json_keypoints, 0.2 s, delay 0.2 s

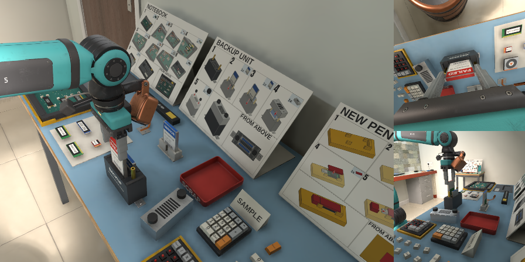R 564 -147 159, 0 0 -100, 36 93 0, 69. Camera 186 -557 651, 70 35 -63, 50 -86 8
{"arm": {"points": [564.4, -147.5, 278.9, 548.2, -189.1, 158.9, 580.0, -105.7, 158.9]}}

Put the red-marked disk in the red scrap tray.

{"arm": {"points": [575.8, -165.3, 356.0, 565.8, -204.0, 236.2, 594.4, -130.1, 236.1]}}
